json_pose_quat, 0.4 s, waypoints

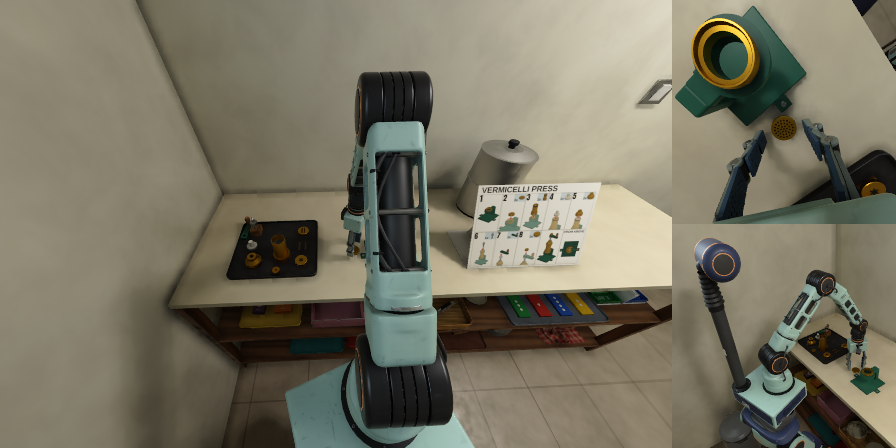R 479 -166 837, 1 -1 -100, -70 71 -1, 65. Base. Head -22 45. Camera -4 104 1498, 66 -27 -71, -38 -93 0
{"arm": {"position": [0.479, -0.166, 0.837], "rotation": [0.004, -0.379, 0.926, -0.005], "gripper": 0.065}, "base": [0.000, 0.000, 0.000], "head": [-0.385, 0.784]}

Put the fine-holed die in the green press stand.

{"arm": {"position": [0.479, -0.167, 0.827], "rotation": [0.004, -0.379, 0.925, -0.005]}}
